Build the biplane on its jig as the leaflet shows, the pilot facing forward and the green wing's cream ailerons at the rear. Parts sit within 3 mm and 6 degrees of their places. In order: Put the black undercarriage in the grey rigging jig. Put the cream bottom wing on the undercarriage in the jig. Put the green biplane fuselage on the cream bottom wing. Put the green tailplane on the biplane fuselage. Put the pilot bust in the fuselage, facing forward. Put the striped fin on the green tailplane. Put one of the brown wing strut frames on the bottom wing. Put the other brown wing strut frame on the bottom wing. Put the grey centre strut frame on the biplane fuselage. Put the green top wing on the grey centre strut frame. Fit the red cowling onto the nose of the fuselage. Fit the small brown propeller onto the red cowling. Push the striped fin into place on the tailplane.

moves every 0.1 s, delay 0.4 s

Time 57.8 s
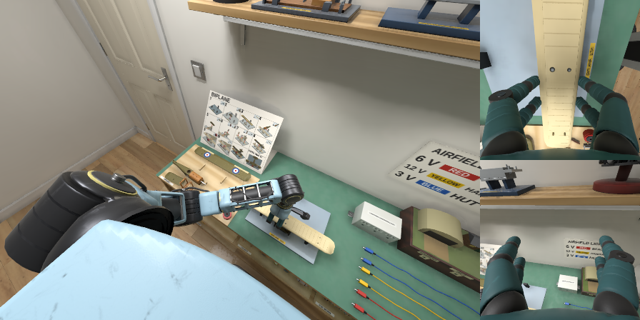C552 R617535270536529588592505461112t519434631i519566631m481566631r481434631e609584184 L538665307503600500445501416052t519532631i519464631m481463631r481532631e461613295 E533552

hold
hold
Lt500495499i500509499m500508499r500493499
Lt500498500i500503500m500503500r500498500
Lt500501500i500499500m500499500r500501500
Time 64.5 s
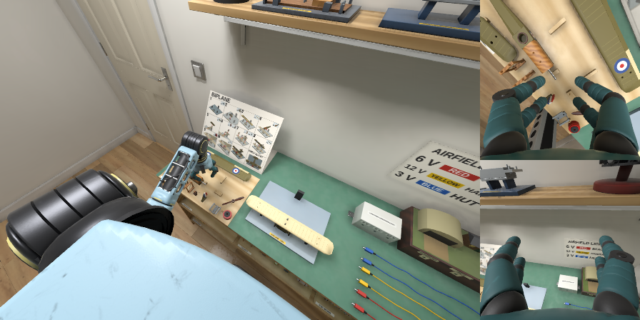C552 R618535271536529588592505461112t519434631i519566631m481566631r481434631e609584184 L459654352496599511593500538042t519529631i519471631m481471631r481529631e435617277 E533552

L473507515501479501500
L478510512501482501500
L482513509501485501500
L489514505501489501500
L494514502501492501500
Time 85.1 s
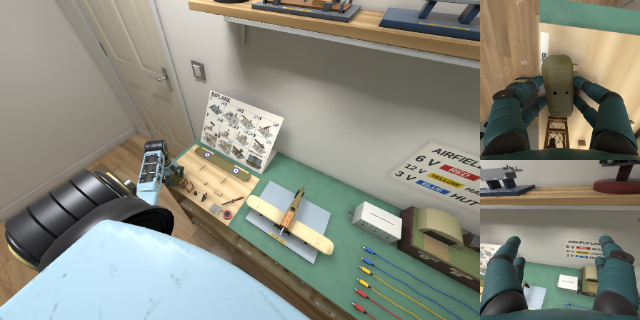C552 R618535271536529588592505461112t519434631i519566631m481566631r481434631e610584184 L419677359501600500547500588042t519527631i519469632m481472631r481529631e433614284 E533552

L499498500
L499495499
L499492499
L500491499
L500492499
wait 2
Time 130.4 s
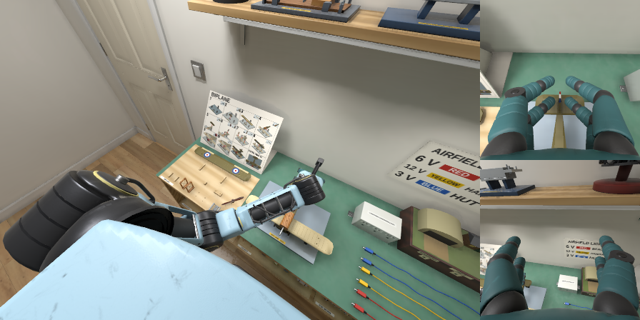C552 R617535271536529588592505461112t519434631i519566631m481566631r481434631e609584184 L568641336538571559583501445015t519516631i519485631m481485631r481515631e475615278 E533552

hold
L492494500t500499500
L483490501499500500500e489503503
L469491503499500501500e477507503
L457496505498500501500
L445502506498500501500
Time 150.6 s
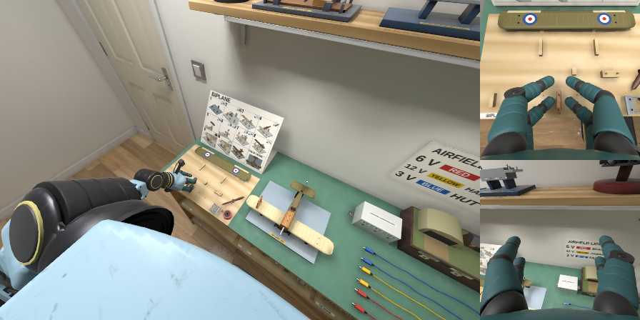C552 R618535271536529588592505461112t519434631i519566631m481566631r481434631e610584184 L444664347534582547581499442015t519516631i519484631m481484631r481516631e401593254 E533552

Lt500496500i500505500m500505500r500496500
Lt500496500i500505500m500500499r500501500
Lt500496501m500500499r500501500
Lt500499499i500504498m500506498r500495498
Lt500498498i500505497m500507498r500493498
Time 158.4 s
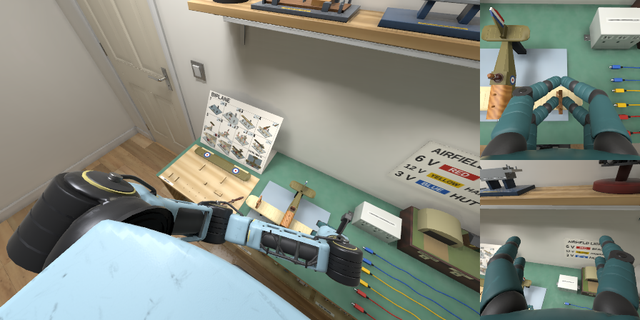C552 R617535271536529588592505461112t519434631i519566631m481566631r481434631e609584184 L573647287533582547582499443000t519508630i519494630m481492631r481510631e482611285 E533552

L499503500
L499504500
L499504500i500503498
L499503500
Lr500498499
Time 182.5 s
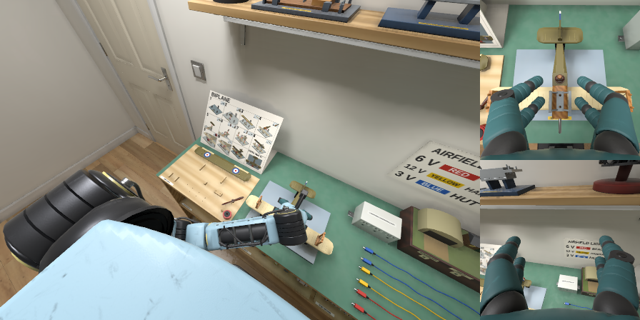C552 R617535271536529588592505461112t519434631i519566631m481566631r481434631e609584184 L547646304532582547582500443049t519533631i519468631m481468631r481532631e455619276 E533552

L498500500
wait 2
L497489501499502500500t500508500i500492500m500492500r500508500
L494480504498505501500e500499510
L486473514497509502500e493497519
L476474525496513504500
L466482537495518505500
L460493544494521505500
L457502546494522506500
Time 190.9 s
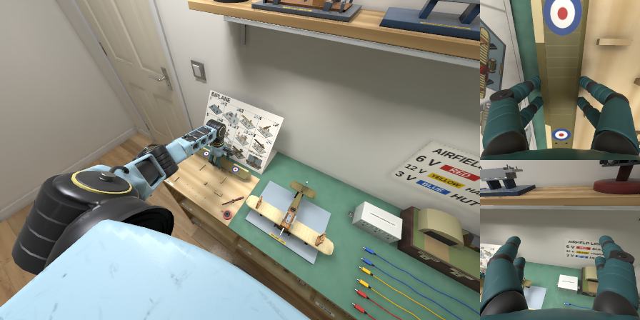C552 R617535270536529588592505461112t519434631i519566631m481566631r481434631e610584184 L475673383500600500444500417052t519534631i519466631m481466631r481535631e441594318 E533552

L538472455
L543475450499501500500
L544478448
L545478448
L545479447
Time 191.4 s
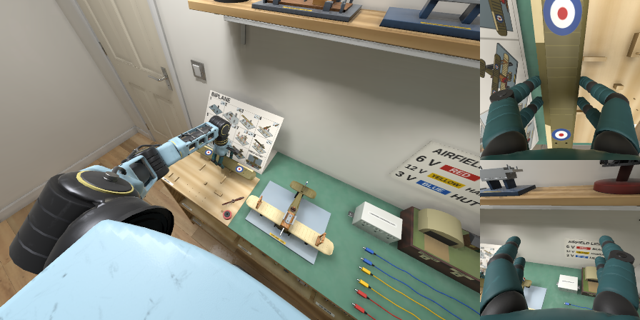C552 R617535270536529588592505461112t519434631i519566631m481566631r481434631e610584184 L483662374500600501444501417052t519534631i519466631m481466631r481535631e433594316 E533552

L545479447
L545478448
L545478448
L544478448
L544479448
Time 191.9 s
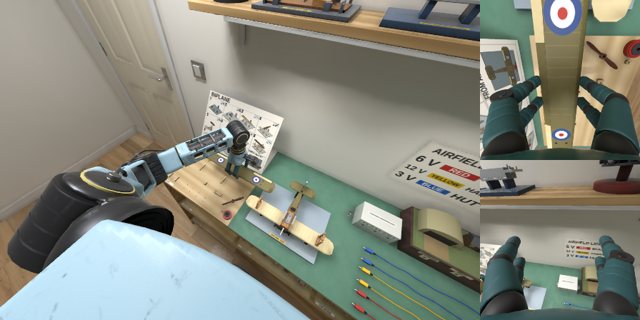C552 R617535270536529588592505461112t519434631i519566631m481566631r481434631e610584184 L502652352500600500444500417052t519534631i519466631m481466631r481535631e436598314 E533552

L544479448e539504500
L544479448499501500500e540495507
L544479449e540486513
L542485450e541481514
L540492453e541484508
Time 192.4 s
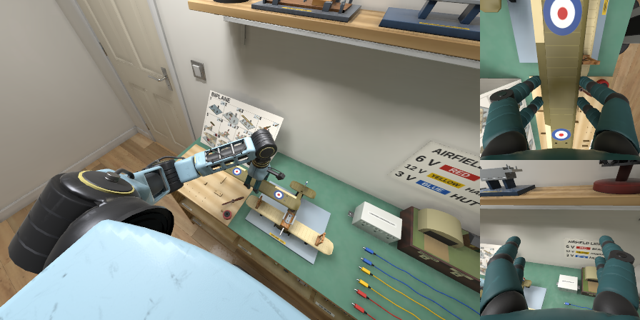C552 R617535270536529588592505461112t519434631i519566631m481566631r481434631e609584184 L522643330500600500444500417052t519534631i519466631m481466631r481535631e450603312 E533552

L533505460e534493499
L525516470
L514523481
L506523490
L501519496
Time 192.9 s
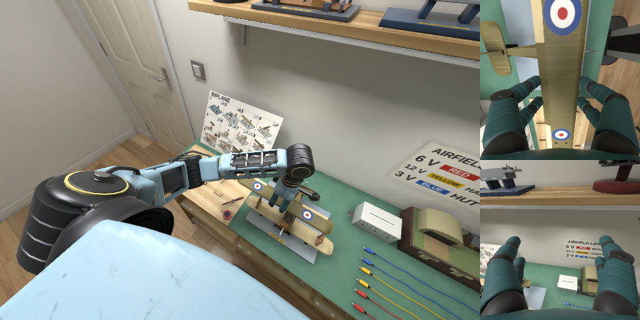C552 R617535270536529588592505461112t519434631i519566631m481566631r481434631e609584184 L540637308499600500443500418052t519534631i519466631m481466631r481535631e467597315 E533552

L499514499
L499509500
L499506500
L499504500
L498503500
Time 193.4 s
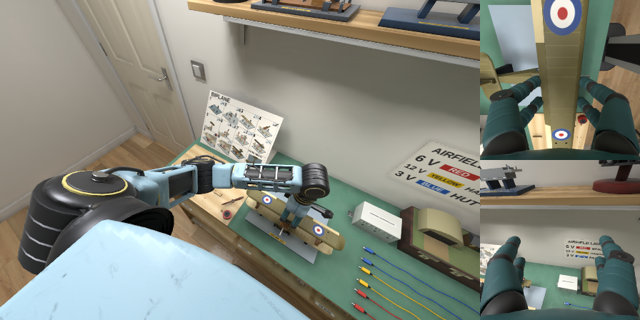C552 R617535270536529588592505461112t519434631i519566631m481566631r481434631e609584184 L546646302499600499443499418052t519534631i519466631m481466631r481535631e470599312 E533552

hold
hold
hold
hold
hold
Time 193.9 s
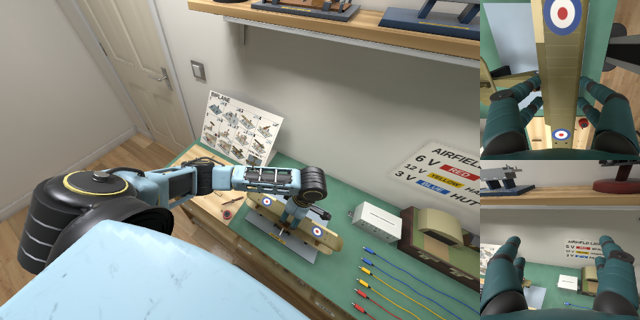C552 R617535270536529588592505461112t519434631i519566631m481566631r481434631e609584184 L546648302500600499443499418052t519534631i519466631m481466631r481535631e470600312 E533552

hold
L498500500
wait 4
L499500500
L499501500
L499502500
L498502500
L498502500
L498503500
L499504500
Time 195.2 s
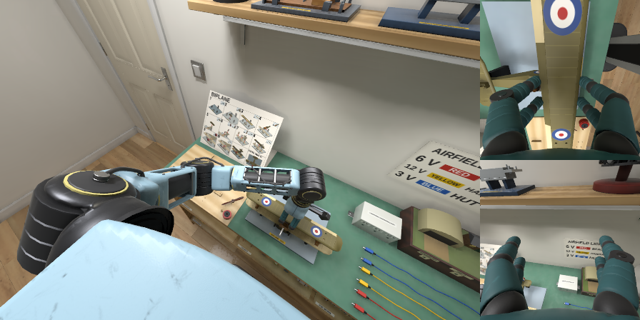C552 R617535270536529588592505461112t519434631i519566631m481566631r481434631e609584184 L546649302500600499443499418052t519534631i519466631m481466631r481535631e470600312 E533552

L499504500
L499503499
L499502499
hold
hold
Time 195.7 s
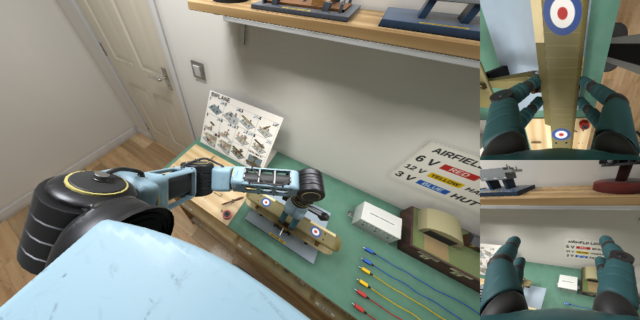C552 R617535270536529588592505461112t519434631i519566631m481566631r481434631e609584184 L546651302500600499443499418052t519534631i519466631m481466631r481535631e470600311 E533552

Lt500496500i500508499m500507499r500493499
Lt500499500i500503500m500502500r500498500
Lt500501500i500499500m500499500r500501500
Lt500503500i500497500m500497500r500503500
Lt500505500i500495500m500495500r500505500
L498500500t500506500i500494500m500493500r500506500
Lt500504500m500495500r500504500
Li500498500
hold
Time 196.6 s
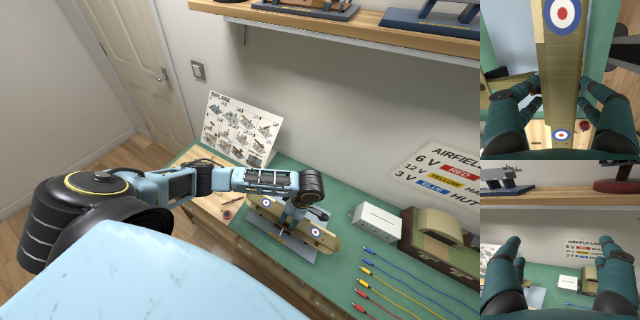C552 R617535270536529588592505461112t519434631i519566631m481566631r481434631e609584184 L546651302500600499443499418057t519537631i519463631m481464631r481537631e470600311 E533552

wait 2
L499498500
L499495500
L499492500
L499491500
L498491500
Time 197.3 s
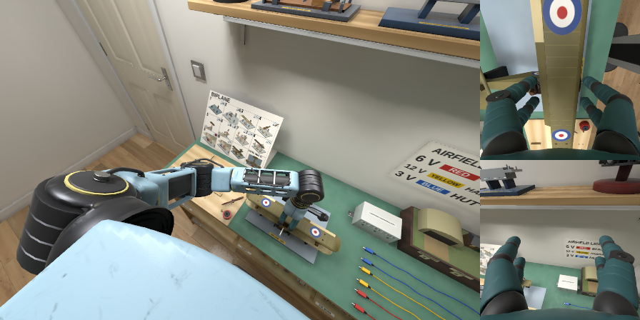C552 R617535270536529588592505461112t519434631i519566631m481566631r481434631e609584184 L545651302500600499443499418066t519541631i519459631m481459631r481541631e469600311 E533552

L498493500
L498495499
L499497499
hold
hold
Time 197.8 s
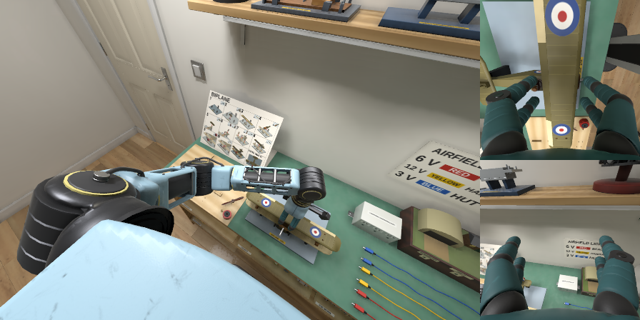C552 R617535270536529588592505461112t519434631i519566631m481566631r481434631e609584184 L545648302500600499443499418066t519541631i519459631m481458631r481541631e470600312 E533552

hold
L493493501499501499500t500495500i500504500m500505500r500495500
L486488502498502497500
L473485504496504495500t500495500i500504500m500505500r500495500
L461487505494506493500t500495500i500505500m500505500r500495500
L450489508492508490500i500505500m500505500r500496500
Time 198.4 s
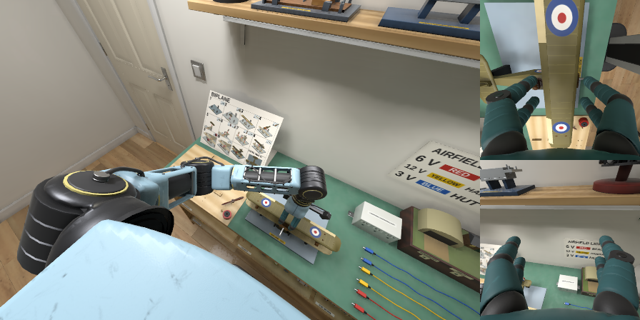C552 R617535270536529588592505461112t519434631i519566631m481566631r481434631e609584184 L545647302500600499443499418065t519540631i519459631m481459631r481540631e469600312 E533552

L442492509490510488500r500496500
L439492510489511487500t500491499i500514498m500514498r500486498
L438493509488512488500t500496499i500505499m500505499r500495499
L440493509487512488500t500501500i500499500m500498500r500502500
L441495509486512488500
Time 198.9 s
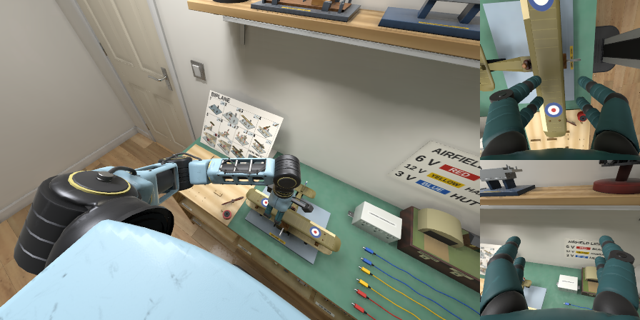C552 R617535270536529589592505461112t519434631i519566631m481566631r481434631e609584184 L530642305512599489435500424051t519533631i519466631m481466631r481534631e447599316 E533552

L442500510485512488500
L444508510485512488500i500498500
L449522509485512489500t500501500
L457534508485512490500
L469544506486511491500
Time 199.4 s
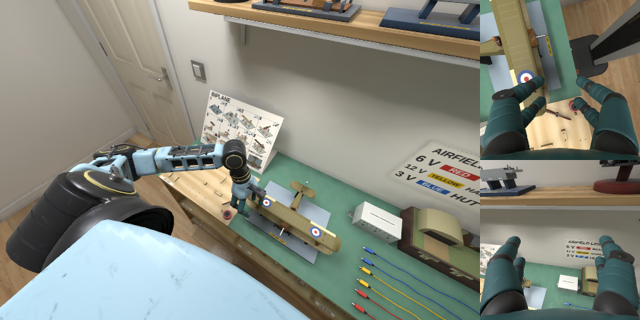C552 R618535271536529589592505461112t519434631i519566631m481566631r481434631e610584184 L505639308526591468423499436047t519532631i519469631m481468631r481531631e415585313 E533552

L481547504488509492500e511523496
L491545501490507494500
L496539500493506496500
L498530499496505498500
L499523499498503499500
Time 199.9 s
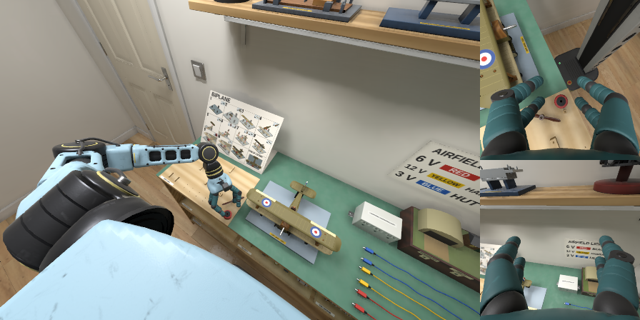C552 R618535271536529588592505461112t519434631i519566631m481566631r481434631e610584184 L488653311531577444413500450048t519532631i519468631m481468631r481532631e409581309 E533552

L500516499499501499500
L499511499
L499508499
L499505499
L500503500
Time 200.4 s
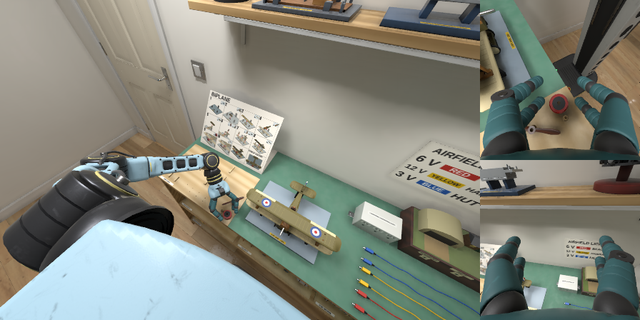C552 R618535270536529588592505461112t519434631i519566631m481566631r481434631e610584184 L487666311531571436410500456048t519532631i519468631m481468631r481532631e415590308 E533552

hold
hold
hold
hold
hold
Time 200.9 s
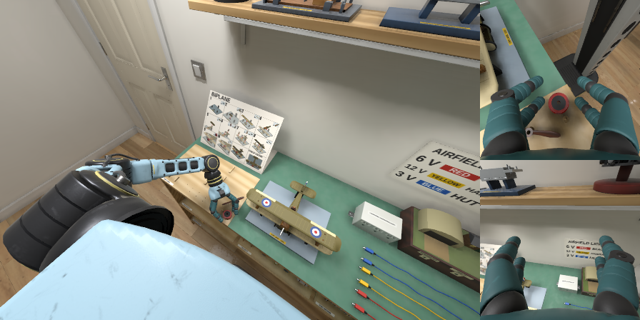C552 R618535271536529588592505461112t519434631i519566631m481566631r481434631e610584184 L487668311531570436410500456048t519532631i519468631m481468631r481532631e416592308 E533552

L499506499
L500511499
L500514499
L500512499
L500508499
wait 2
L499500499
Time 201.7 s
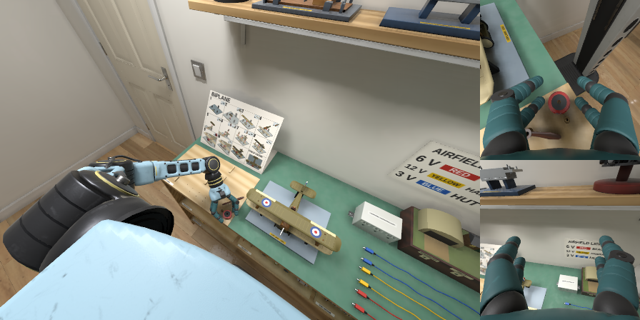C552 R618535271536529588592505461112t519434631i519566631m481566631r481434631e610584184 L487672311531570436410500456048t519532631i519468631m481468631r481532631e418594307 E533552

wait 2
Lt500495500i500505500m500505500r500495500
hold
Lt500495500i500505500m500505500
Lt500495500i500505500m500505500r500495500
Lt500499500i500502500m500502500r500498500
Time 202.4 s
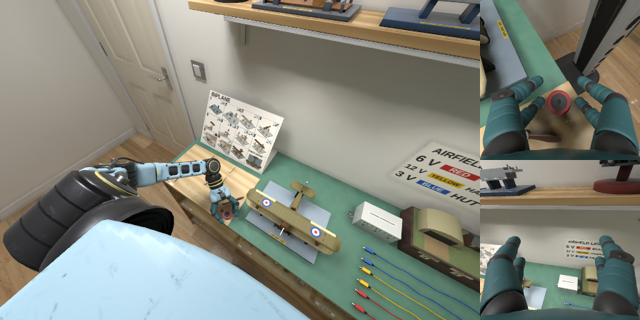C552 R618535271536529588592505461112t519434631i519566631m481566631r481434631e610584184 L487674311531571436410500456048t519532631i519468631m481468631r481532631e418594307 E533552

Lt500496500i500507499m500507499r500493499
Lt500496499i500507498m500507498r500493498
Lt500496499i500507498m500507498
Lt500501500i500498500m500501500r500500501
Lt500502501r500500501
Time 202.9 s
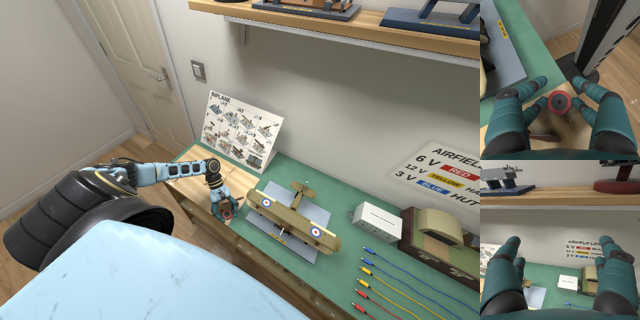C552 R618535271536529588592505461112t519434631i519566631m481566631r481434631e610584184 L487674311531571436410500456035t519526631i519474631m481474631r481526631e418594307 E533552

Li500496502m500501501r500499501
Li500498501
Lr500498500
Lm500502500
hold
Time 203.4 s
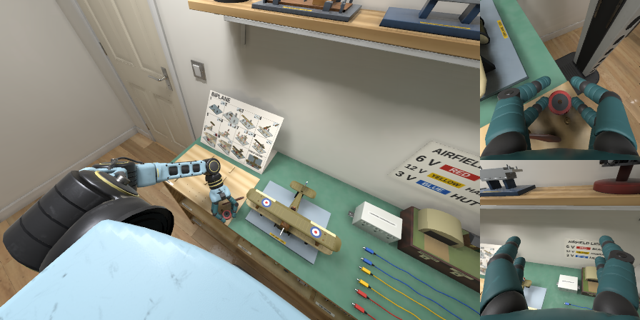C552 R618535271536529588592505461112t519434631i519566631m481566631r481434631e610584184 L487673311531571436410500456031t519524631i519477630m481475631r481525631e418594307 E533552

L500498499m500503499r500497499
L500496499
L500493499
L499491499
L499491500m500503499
L499492499r500497499
hold
L500497499m500504499r500496499
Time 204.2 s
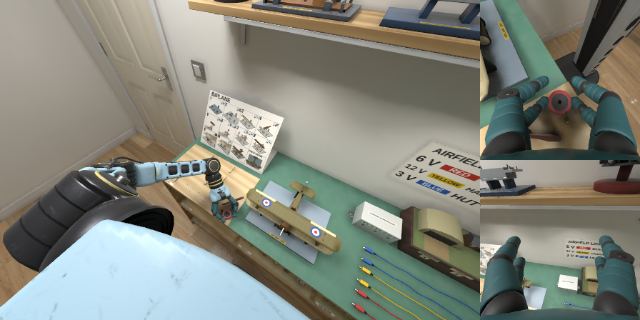C552 R618535271536529588592505461112t519434631i519566631m481566631r481434631e610584184 L487672311531571437410500456032t519524631i519476631m481475631r481525631e417593307 E533552

hold
L500499500
hold
hold
R495503503499498500500t500512500i500488500m500488500r500512500 L501494497502500498500
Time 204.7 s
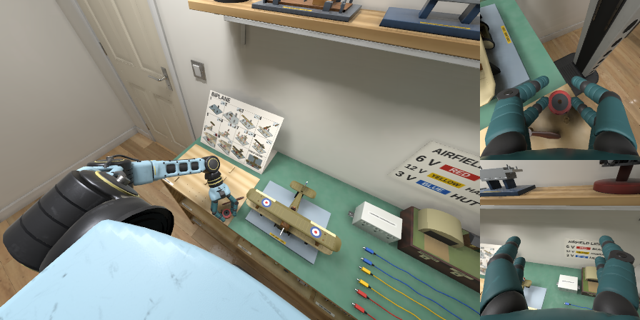C552 R618535271536529588592505461112t519434631i519566631m481566631r481434631e610584184 L487670311531571436410500456032t519524631i519476631m481475631r481525631e416592307 E533552

R491508507498496501500 L503490494504499496500
R489519515497492501500t500511499i500489499m500489499r500511499 L508488489507498493500r500495499
R491530521496490501500t500510499i500490499m500490499r500510499 L512490484509497490500
R493541528495487501500t500512500i500489500m500489500r500511500 L517492480512496487500
R492548531493485501500t500513500i500488500m500488500r500512500 L519494478514495485500m500505499
R484552528492482501500t500513500i500488500m500488500r500512500 L519496478515495484500
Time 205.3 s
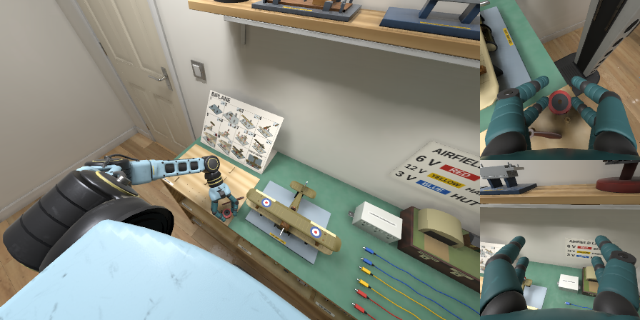C552 R616536272534531589593505463094t519445631i519556632m481556632r481444632e609584184 L488668310533572439411504456032t519524631i519476631m481475631r481525631e413590307 E533552

R474554523492481501500t500512500i500488500m500488500r500512500 L519497478515495483500
R467553517492480500500t500512500i500488500m500488500r500512500 L518497478515495483500
R462552514491480500500t500512500i500488500m500488500r500512500e488513497 L517497478515495483500r500495499
R460551512491480499500t500512500i500488500m500488500r500512500e490510498 L517498479515495483500m500505500
R459550511491480499500t500512500i500488500m500488500r500512500e493508500 L517498479515495483500
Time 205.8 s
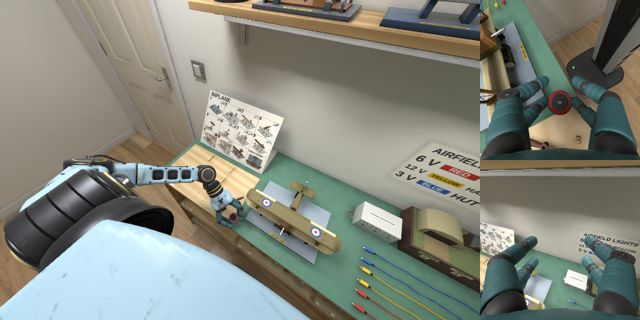C552 R611555285514540591598504483060t519464631i519540631m481540631r481460631e605591183 L496665302551574455417529453032t519524631i519476631m481476631r481524631e406586302 E533552

R459550509491480498500t500505500i500488500m500488500r500512500e495506501 L517499480515495483500r500494499
R458549508491480498500t500505500i500494500m500494500r500506500 L517498480515495483500
R457549508492480497500i500494500m500494500r500506500 L517498479515495483500e499510485
R456548508492480497500t500505499i500493498m500493498r500507498 L517498480515494484500m500506498e504510493
R456548507492480497500t500501500i500499500m500499500r500501500 L517499480516494484500
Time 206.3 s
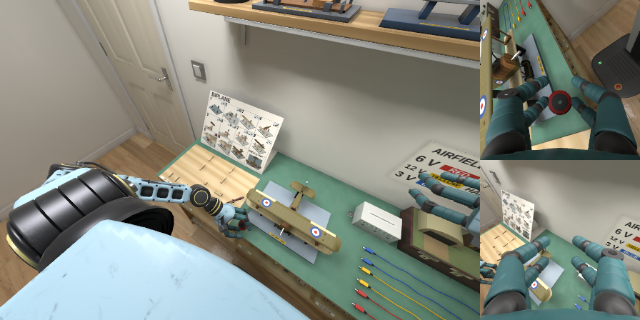C552 R594579291488551585599503512024t519482631i519522631m481522631r481478631e601596183 L505664294571566475431559458032t519524631i519476631m481476632r481524631e402586296 E533552

R456548507492481496500t500499500i500499500m500499500r500501500 L517499480516494484500
R456549508493481496500i500501501m500501501r500499501 L517499479515495484500
R456549508493482495500e490515523 L518498479515495484500
R456548508494483495500e487516524 L519498479515496484500
R456547508494484495500e486516525 L521499480515495484500m500506498
